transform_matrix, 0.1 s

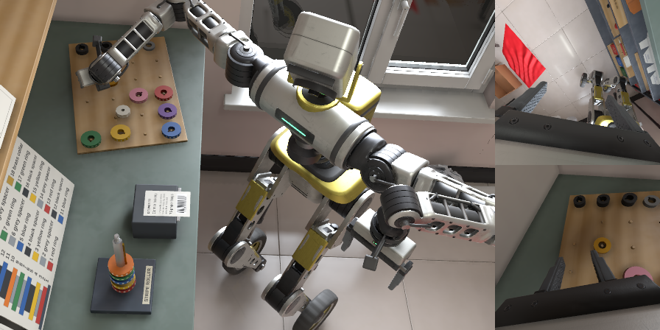R 242 -622 87, -19 -63 -75, -96 28 1, 49. L 260 338 286, 0 0 -100, 0 -100 0, 110. Base. Camera 917 488 1323, -50 -37 -78, -69 72 9
right matrix: -0.210 -0.959 -0.192 0.242 -0.720 0.285 -0.633 -0.622 0.661 0.006 -0.750 0.087; gripper: 0.049
left matrix: 1.000 0.001 0.001 0.260 0.001 -1.000 0.000 0.338 0.001 0.000 -1.000 0.286; gripper: 0.110
base: 0.000 0.000 0.000

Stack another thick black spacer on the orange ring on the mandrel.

right matrix: -0.299 -0.914 -0.276 0.218 -0.674 0.407 -0.617 -0.671 0.676 0.001 -0.737 0.081
left matrix: 1.000 0.001 0.001 0.260 0.001 -1.000 0.000 0.338 0.001 0.000 -1.000 0.285
